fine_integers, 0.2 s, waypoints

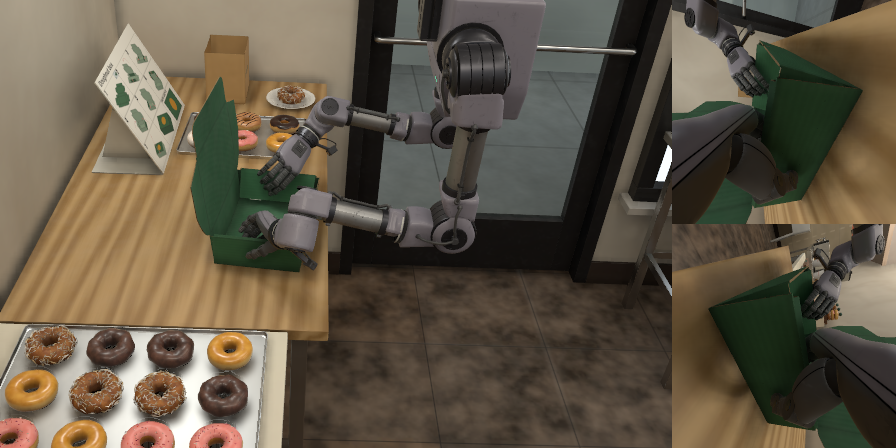R 434 -161 884, 68 2 -73, 6 99 9, 27, tips 16 34 122, 23 78 126, 5 73 125, -13 68 121, -33 70 110. L 463 127 886, 67 -15 -73, 13 99 -8, 25, tips 16 -32 123, 23 -75 126, 5 -70 125, -12 -63 121, -32 -65 109. Base. Camera 343 1507 1922, -4 -82 -57, -100 1 5
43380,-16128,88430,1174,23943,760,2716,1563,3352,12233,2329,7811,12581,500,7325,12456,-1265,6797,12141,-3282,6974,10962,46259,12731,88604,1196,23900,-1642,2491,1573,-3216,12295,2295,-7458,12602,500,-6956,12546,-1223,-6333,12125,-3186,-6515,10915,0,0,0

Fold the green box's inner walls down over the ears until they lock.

43232,-16361,88146,1093,23989,626,1270,1613,3405,12208,2285,6691,12443,500,7348,12511,-1296,6887,12145,-3243,6966,10960,46163,12945,88325,1247,23934,-1494,1092,1616,-3581,12202,2243,-6455,12484,500,-6806,12527,-1234,-6359,12175,-3237,-6557,10917,-3,-9,0
